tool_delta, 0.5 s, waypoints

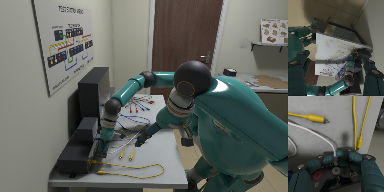R -168 581 669, -19 96 -19, -1 -19 -98, 4, tips 0 -12 130, 12 7 130, -12 10 131. L 70 314 433, -12 90 41, -97 -1 -26, 126, tips 0 75 145, 12 -74 147, -12 -74 147. Base. Camera 613, 1 38 92, 100 -4 0

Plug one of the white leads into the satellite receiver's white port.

R498499501500499500496t500510495i500493496m500490495 L500500500
